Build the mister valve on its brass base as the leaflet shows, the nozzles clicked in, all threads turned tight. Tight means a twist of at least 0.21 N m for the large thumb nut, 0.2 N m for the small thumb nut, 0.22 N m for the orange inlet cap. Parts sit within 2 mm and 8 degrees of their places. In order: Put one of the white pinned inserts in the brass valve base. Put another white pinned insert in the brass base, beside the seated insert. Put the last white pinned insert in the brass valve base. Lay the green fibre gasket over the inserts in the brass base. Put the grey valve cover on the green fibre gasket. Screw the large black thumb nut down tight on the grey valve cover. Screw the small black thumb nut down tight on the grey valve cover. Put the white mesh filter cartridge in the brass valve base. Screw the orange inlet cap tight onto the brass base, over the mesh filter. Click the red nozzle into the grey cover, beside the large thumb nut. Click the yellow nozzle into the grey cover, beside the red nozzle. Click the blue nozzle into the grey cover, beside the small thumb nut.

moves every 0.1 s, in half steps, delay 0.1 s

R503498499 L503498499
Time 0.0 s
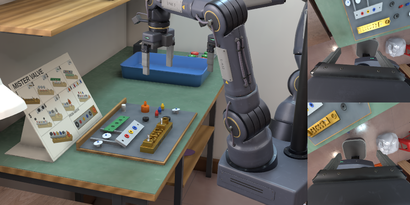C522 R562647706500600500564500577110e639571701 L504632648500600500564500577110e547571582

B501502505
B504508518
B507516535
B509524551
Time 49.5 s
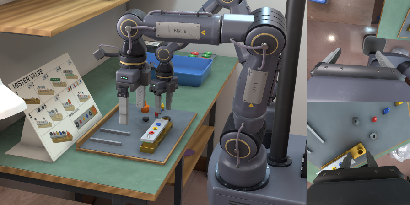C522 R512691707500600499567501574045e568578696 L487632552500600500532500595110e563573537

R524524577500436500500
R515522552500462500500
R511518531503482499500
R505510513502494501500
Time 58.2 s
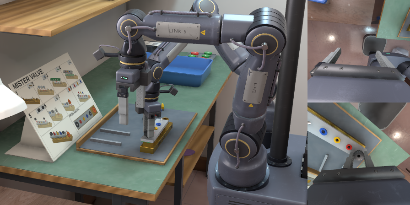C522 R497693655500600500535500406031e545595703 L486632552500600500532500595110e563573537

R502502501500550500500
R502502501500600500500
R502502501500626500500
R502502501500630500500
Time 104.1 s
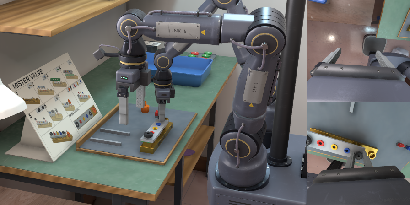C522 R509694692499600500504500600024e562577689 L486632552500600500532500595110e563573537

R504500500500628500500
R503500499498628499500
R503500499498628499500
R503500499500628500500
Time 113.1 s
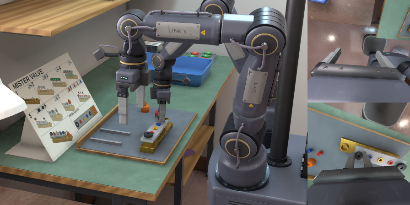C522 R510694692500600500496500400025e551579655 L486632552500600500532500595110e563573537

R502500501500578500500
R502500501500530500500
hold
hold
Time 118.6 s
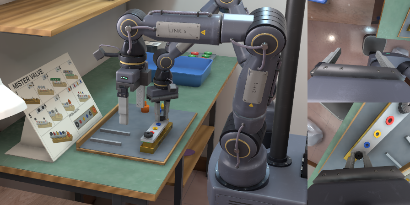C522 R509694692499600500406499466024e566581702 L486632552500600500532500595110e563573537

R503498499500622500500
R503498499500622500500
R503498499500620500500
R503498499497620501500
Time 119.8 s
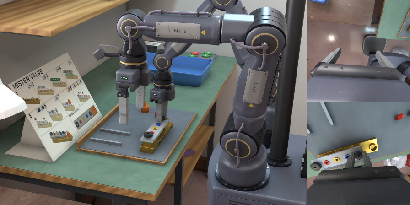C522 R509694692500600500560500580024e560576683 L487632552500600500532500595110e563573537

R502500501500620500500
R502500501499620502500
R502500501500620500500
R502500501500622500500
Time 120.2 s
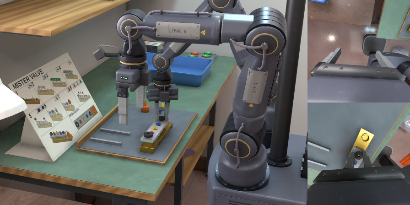C522 R509694692500600500600500509024e558576675 L486632552500600500532500595110e563573537

R502500501500620500500
R502500501500622500500
R502500501500620500500
R502500501500624500500
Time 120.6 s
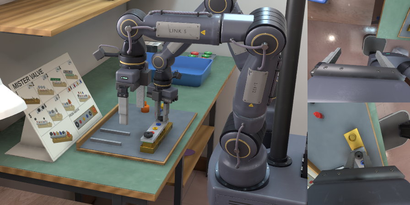C522 R509694692500600500573500432024e554577666 L486632552500600500532500595110e563573537

R502500501500624500500
R502500501500618500500
R504500502500588500500
R504500502500552500500
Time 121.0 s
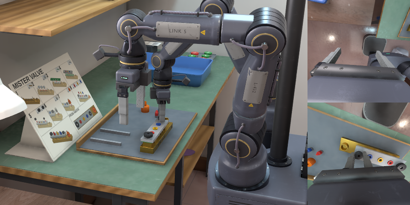C522 R509694692500600500489499401025e549581653 L486632552500600500532500595110e563573537

R502500501502524501500
R502500501502512501500
R502500501500506500500
hold
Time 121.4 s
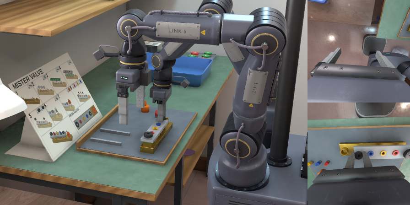C522 R509694692499600500473500404024e549581651 L486632552500600500532500595110e563573537

hold
R502500501500502500511
hold
hold
hold
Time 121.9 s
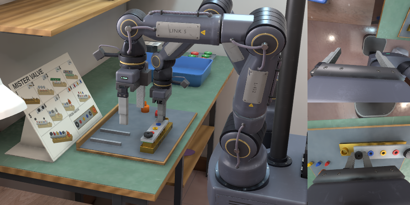C522 R509694692500600500472500404026e549581651 L486632552500600500532500595110e563573537

hold
hold
R504484500
R500470504500500500494
R487462525500496500500
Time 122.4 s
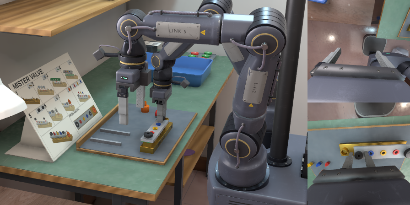C522 R510694692500600500472500404035e549581650 L486632552500600500532500595110e563573537

R470466552500492500500
R451476581500486500500
R440488597500484500500
R436496603500482500500
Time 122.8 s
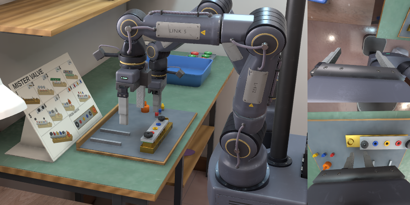C522 R503687701500600500477500403029e547582655 L486632552500600500532500595110e563573537

R437500604499482502500
R437504606499482502500
R436508603499484502500
R437512600500486500500
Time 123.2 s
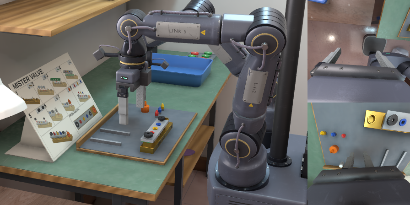C522 R489687722500600500490500401029e536591671 L486632552500600500532500595110e564573537

R440514597502486501500
R448518583501488503500
R458518565501492503500
R471516544499496502500
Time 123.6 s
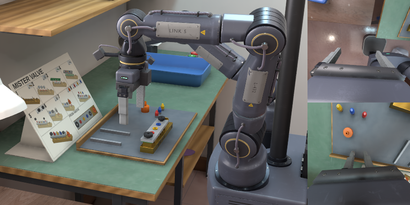C522 R477690741500600500499500400029e527606686 L486632552500600500532500595110e564573537

R483512525
R493508512
hold
hold
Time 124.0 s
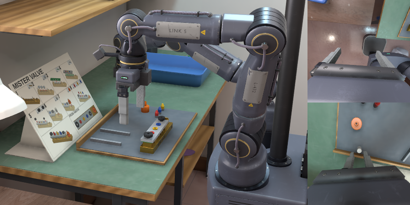C522 R472693747500600499501499400029e525614693 L487632552500600500532500595110e564573537

hold
hold
R503498499
R501496498
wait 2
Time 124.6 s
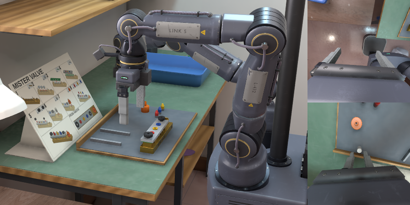C522 R472693747500600499501499400029e525614693 L487632552500600500532500595110e564573537

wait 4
R501506498
R499516497502498501500
R500530496
R499538497
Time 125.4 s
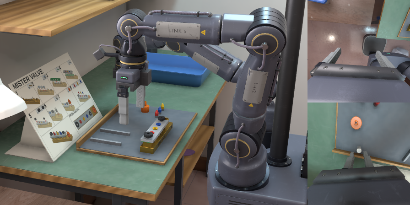C522 R472694747500600500502500400029e524614693 L487632552500600500532500595110e564573537

R501542498
R502538501
R503524499
hold
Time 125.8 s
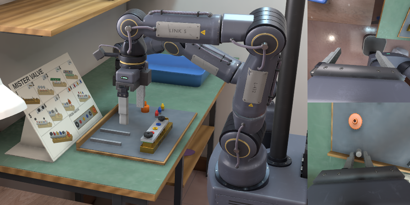C522 R471702747500600500502500400029e523618693 L486632552500600500532500595110e564573537

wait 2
R502498501500500500497
R502498501500500500496
R503500499
hold
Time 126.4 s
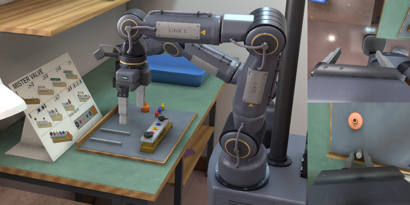C522 R471704747500600500502500400029e522618693 L487632552500600500532500595110e564573537

hold
hold
hold
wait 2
R500498500500500500497
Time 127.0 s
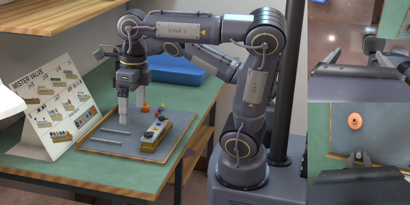C522 R471704747500600500502500400025e522618693 L487632552500600500532500595110e564573537

hold
R502498501500500500497
hold
R503498499500500500497
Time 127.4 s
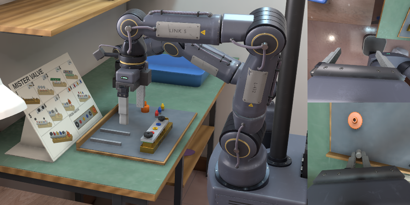C522 R471704747500600500502500400019e522618693 L487632552500600500532500595110e564573537

hold
hold
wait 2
R503484497
R509466493500492500500
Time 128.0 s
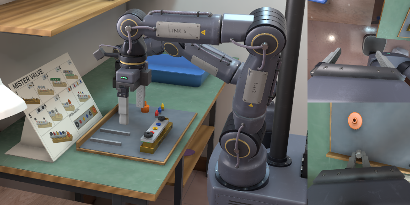C522 R471704747500600500502500400017e522618693 L487632552500600500532500595110e564573537

R529448473500468500500
R549444449500440500500
R570450425500414500500
R583464415500402500500
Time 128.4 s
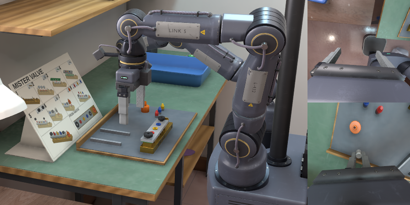C522 R477695741500600500523500403017e527607688 L486632552500600500532500595110e564573537

R588476407500396500500e576404458
R592484404501392498500
R592492404501394498500
R588498409499402497500
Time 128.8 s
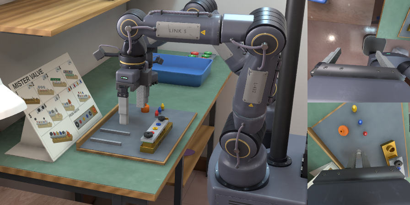C522 R494690724499600501581501442017e543587680 L487632552500600500532500595110e563573537

R576504421498422499500
R563506437498440499500
R544508456498462499500
R529508473501482498500
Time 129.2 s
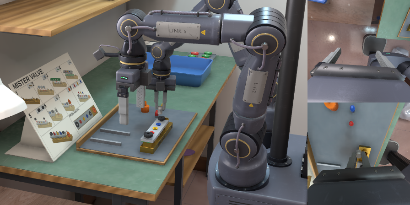C522 R510690708499600500600501496017e558576679 L487632552500600500532500595110e563573537

R514504486501494498500
hold
R503500499
hold
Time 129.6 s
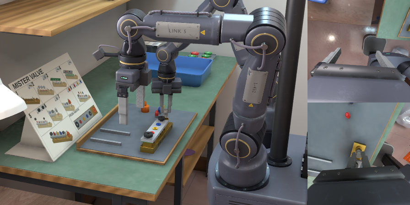C522 R514691704500600500600500505017e561575678 L486632552500600500532500595110e563573537

hold
R502498501
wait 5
R502502501499498502500
R502504501
R502508501
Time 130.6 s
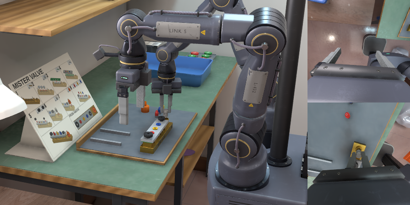C522 R514692704500600500600500505017e560575679 L487632552500600500532500595110e563573537

R503512499500498500500
R503518499
R503522499
R502522501
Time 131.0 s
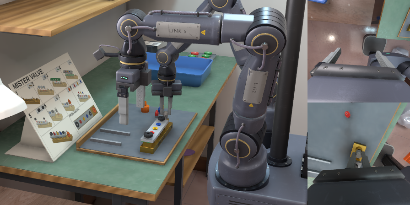C522 R514694704500600500600500507017e559576679 L487632552500600500532500595110e563573537

R502518501
R503512499
hold
hold
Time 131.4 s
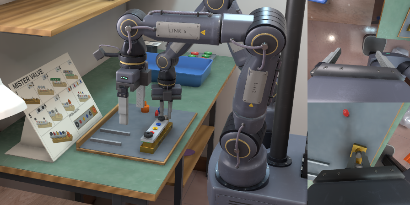C522 R514698704500600500600500507017e556578680 L486632552500600500532500595110e563573537

hold
R502498501500500500511
hold
hold
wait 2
